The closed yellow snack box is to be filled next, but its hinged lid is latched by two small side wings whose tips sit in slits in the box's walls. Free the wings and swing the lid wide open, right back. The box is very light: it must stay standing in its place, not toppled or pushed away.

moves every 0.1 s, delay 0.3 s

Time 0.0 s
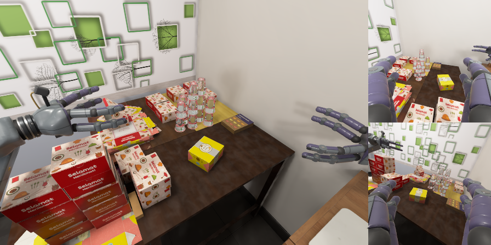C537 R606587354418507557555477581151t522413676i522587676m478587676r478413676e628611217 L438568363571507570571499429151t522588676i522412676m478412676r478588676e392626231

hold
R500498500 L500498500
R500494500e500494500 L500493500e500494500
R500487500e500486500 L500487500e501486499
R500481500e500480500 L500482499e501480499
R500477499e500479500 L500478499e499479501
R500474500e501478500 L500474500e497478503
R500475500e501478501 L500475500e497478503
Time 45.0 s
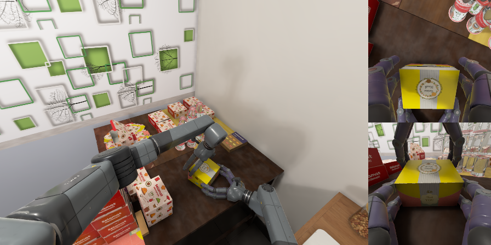C537 R537696385422514561562500578135t522422677i522577677m478575677r478424677e571639249 L516682402473594522562500579134t522578678i522424678m478422677r478578677e450598325

Lt500497500
Li500502500
hold
Lt500511497i500482495m500503499r500497499
Lt500510497m500504499
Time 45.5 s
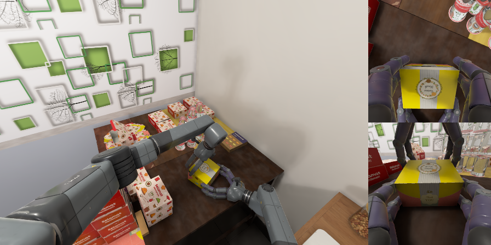C537 R537696385422514561562500578135t522422677i522577677m478575677r478424677e571639249 L516682402473594522562500579101t522564679i522444681m478423677r478577677e450598325

Lm500505499r500496499
Lt500502499m500506500r500494500
Lm500507501
L501497499m500508501r500493501
Rt500513503i500477504m500481503r500521503 L501494499m500508502r500492501
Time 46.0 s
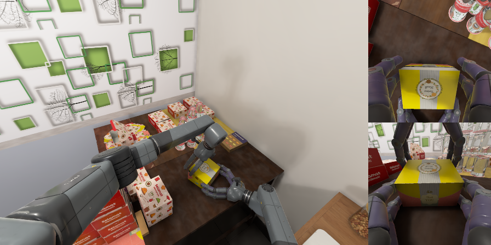C537 R537696385422514562562500578135t522422677i522577677m478575677r478424677e571639249 L516682402473594522562500579128t522574676i522426676m478422674r478578675e450598325

L502489499m500509502
L503485498r500491502
L504482496m500510502r500490502
L505480495m500511502
L508478493m500512503r500489503
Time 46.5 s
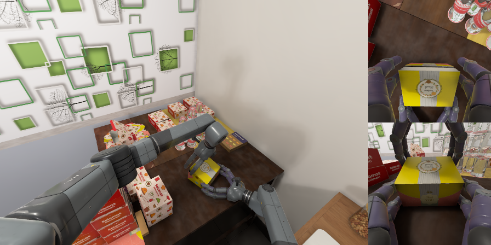C537 R537696385422513562562500578134t522423678i522576677m478575677r478424677e571639249 L517678401473594522562500579129t522574676i522426676m478422675r478578674e449597326

L512478491499500500500r500488503
L514480488m500513503r500487503
L516482487m500514503
L518485486r500486503
L519488485m500514503
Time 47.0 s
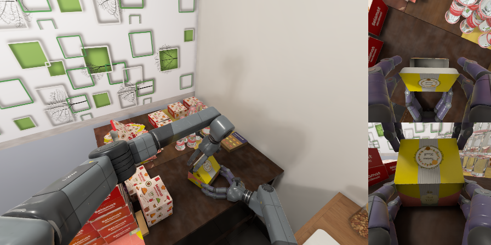C537 R537696385422514561562500578132t522423678i522575678m478575678r478424677e571639249 L523666396473594521562500579129t522574676i522426676m478423675r478577675e449594327

L521491483m500515503r500486503e512493502
L521494483r500485503e513493502
L521498483m500515502
L521502483m500515502r500485502
L521506483m500505500
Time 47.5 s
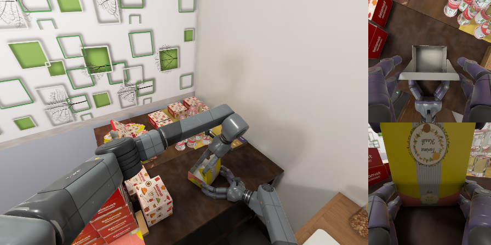C537 R537696385422514561562500579132t522424678i522575678m478575678r478424677e571639249 L533661388473594522562500578129t522574676i522426676m478424676r478576676e455591328

L520509483m500499500r500499500
L519512484m500495500r500503500
L518515486m500491499r500505500
L516518487m500491498r500509498
L514519488r500508498
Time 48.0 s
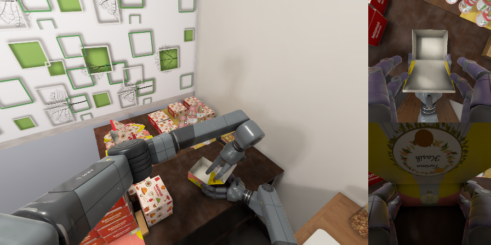C537 R537696385422514561562500578132t522424678i522575678m478575678r478424677e571639249 L545666378473594521562500579129t522574676i522426676m478434678r478564678e464592326

L510518492m500496499r500506499
L507515494
L504511496r500502500
L502507498
L501504500
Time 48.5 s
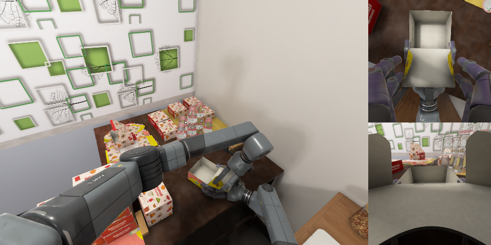C537 R537696385422514561562500578132t522424678i522575678m478575678r478424677e571639249 L551675374473594521562500579129t522574676i522426676m478426676r478574676e471595322

hold
hold
hold
Lt500508500i500492500m500492500r500508500
Lt500509500i500491500m500489500r500509500
Lt500507500m500492500
